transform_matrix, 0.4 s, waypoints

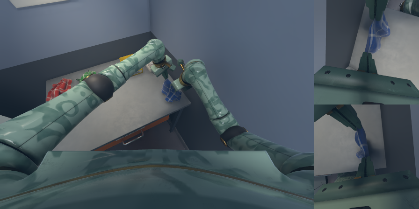R 496 -115 959, 38 14 -91, 53 -84 9, 2. L 580 -54 960, 15 -30 -94, -52 79 -33, 2. Base. Head 0 60. Camera 108 0 1435, 50 0 -87, 0 -100 0
right matrix: 0.757 0.530 0.382 0.496 0.519 -0.843 0.142 -0.115 0.397 0.091 -0.913 0.959; gripper: 0.002
left matrix: -0.843 -0.518 0.148 0.580 -0.537 0.788 -0.302 -0.054 0.039 -0.334 -0.942 0.960; gripper: 0.002
base: 0.000 0.000 0.000
head: -0.001 1.049

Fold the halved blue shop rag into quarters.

right matrix: 0.757 0.530 0.383 0.496 0.519 -0.843 0.142 -0.115 0.398 0.091 -0.913 0.959; gripper: 0.000
left matrix: -0.843 -0.518 0.149 0.580 -0.537 0.787 -0.303 -0.054 0.039 -0.335 -0.941 0.960; gripper: 0.000
